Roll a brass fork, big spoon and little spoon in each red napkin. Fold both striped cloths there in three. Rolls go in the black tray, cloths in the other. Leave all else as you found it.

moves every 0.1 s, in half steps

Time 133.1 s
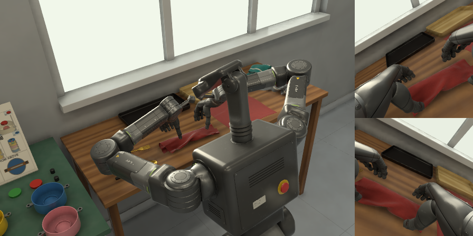C534 R515717565483597485452505588071t515504625i521590626m504590625r487591622l472592608e614659558 L485718550522597506547495412072t514496625i521410626m504410626r487410622l473410609e429684471

hold
R499498499
R500498497499500499500t500499500i500502500r500499500l500499500 L500498494499500499500t501497500m500500499
R503498492497498497500t500504500i500499500m500498500 L505498490496500498500t501493500i500503500m500502499l500501500
R508498488493498495500t500500499i500500499r500498500 L508498485493498498500t501500500i500499500m500500499r500502500l500502501
R511500482492496494500t500503500i500497500m500497500r500498500l500499501 L509498481492496497500t500496500i500503500m500502500
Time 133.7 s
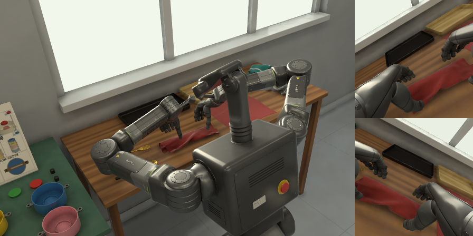C534 R515717565484597484452507587071t515504625i521590626m504590625r487590622l472591608e614659558 L485718549522597504547493412068t515493624i521411626m504410625r487409622l473408608e430684471

R514500479488496492500t500503500i500496500m500496500r500496500l500497501 L511498476489496494500t500499500i500501500m500502501l500503501
R515500478486496491500t500503500i500499500m500499500 L514500474486496494500i500504500m500504501r500503500
R517502477486496491500t500507500i500497500m500499500r500495500l500495500 L517500471485496492500t500498500i500504500m500505500r500504500l500504500
R517504477486496488500t500503500i500497500m500496500l500497500 L517502471483496493500i500504500r500504500l500503500
R514510479488496489500t500504500i500496500m500495500r500496500l500497500 L513508475486498494500t500496500i500504500m500504500r500504500l500503500e501498504
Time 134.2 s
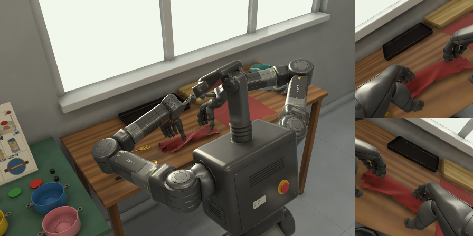C534 R520719559493596472450521584061t515510625i521586626m504586625r487584622l472586609e615659557 L489718542528596493550480416061t515491625i521415626m504416625r487415622l473414609e430684472

R508518485i500496500r500498500e497500503 L508518482492498497500t500497500i500501500m500501500
R503526489t500501500i500499500m499500500r500498500l500498500e499502501 L505524488t500493500i500503500m500502500r500503500l500502500
R502522493t500506500i500497500m500499500 L505524493499500499500t500501500i500500499m500501500
R503520494t500500499i500500499l500499500 L502522496t500497500i500503500m500502500r500502500l500502500
R502516496t500504500i500497500m500498500r500499500 L500518497t499501500m500502500l500501500
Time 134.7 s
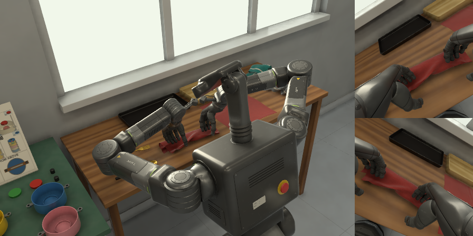C534 R521724557496595469450525583053t515514624i521582625m504582625r487582622l472583609e615660558 L491724540530595489550475417054t515487625i521418625m504418625r487418622l472417609e430686472

R499510496t500499500m500498500 L500510497t500496500m500501500
L500504497t499500500m500501500
Rt500499500 Lt500501500
hold
Lt500501500
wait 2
R500500497 L500498497
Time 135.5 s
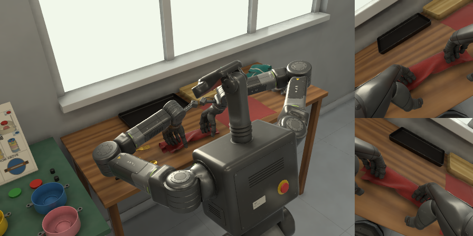C534 R521726557496595469449525583052t515513624i521580626m504580625r487581622l472583609e614661558 L491726540530595489550475417052t515487625i521420626m504420625r487419622l472417609e430687472

L499500496
R502502496 L500502494
R502502496 L502504496
R502504496 L502504496
R502504496 L500504497
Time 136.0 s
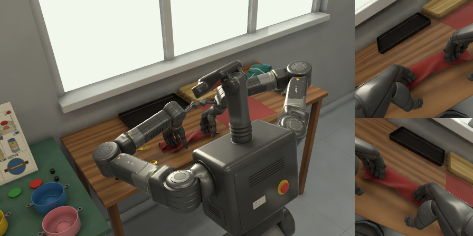C534 R522726556496595469449525583052t515513624i521580626m504580625r487581622l472583609e615661558 L491726539530595489550475417052t515487625i521420626m504420625r487419622l472417609e430688472

R502504496 L500504497
R502504496 L502504496
hold
R500502497 L500502494501500501500
R500502497 L499502496
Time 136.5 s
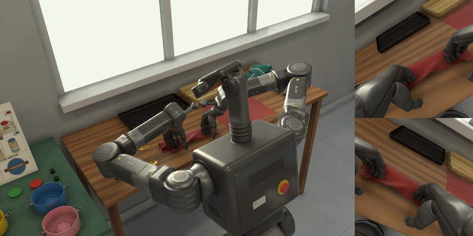C534 R522728556496595469449525583052t515513624i521580626m504580625r487581622l472583609e615662558 L492728539530595490550475417052t515487625i521420626m504420625r487419622l472417609e430688471

R500502497 L500502497
R500500497 L500502497
L500500497
hold
R500498497
hold
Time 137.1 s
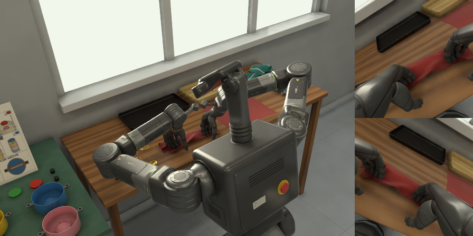C534 R522729556496595469449525583052t515513624i521580626m504580625r487581622l472583609e615662558 L492729539529595490550476417052t515487625i521420626m504420625r487419622l472417609e430689471

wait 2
R502498496 L502498496
R502500493 L503500494
R503500492 L503500492
R505500490 L505500490
R508498488 L505500488
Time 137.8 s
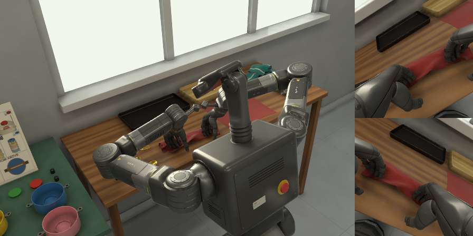C534 R523729555496595469449525583052t515513624i521580626m504580625r487581622l472583609e616662558 L492729537529595490550476417052t515487625i521420626m504420625r487419622l472417609e430689471

R506498486 L506498486
R506496486 L508498485
R506496486 L506498486
R506498486 L506498486
R506498486 L506498486
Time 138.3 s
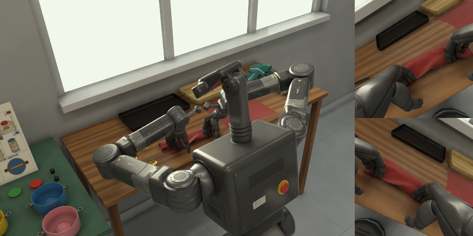C534 R525729552496595469450525583052t515513624i521580626m504580625r487581622l472583609e617663557 L494729534529595490550476417052t515487625i521420626m504420625r487419622l472417609e430690471

R506498486 L509498486
R509498486 L509498486
R508498488 L508498488
R506498489 L506498489
R505498490 L505498490
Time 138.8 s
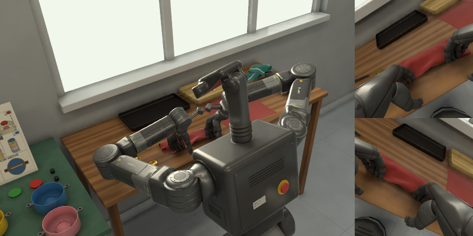C534 R527729549496595469449525583052t515513624i521580626m504580625r487581622l472583609e619663557 L496729532529595490550476417052t515487625i521420626m504420625r487419622l472417609e430690471

R503498492 L503498492
hold
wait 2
R499494499 L500494500
R499490499 L500490500
R497484500 L500484503
